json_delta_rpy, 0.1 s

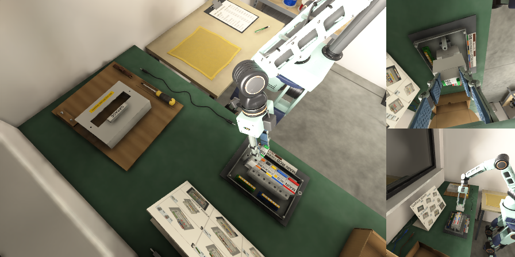R 512 120 180, 0 50 -86, -100 -1 0, 43. Base. Camera 830 46 755, -36 -23 -91, -63 77 6

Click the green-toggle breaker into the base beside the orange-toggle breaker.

{"arm": {"position": {"x": 0.4, "y": 1.0, "z": -10.9}, "grip": 0.24}}
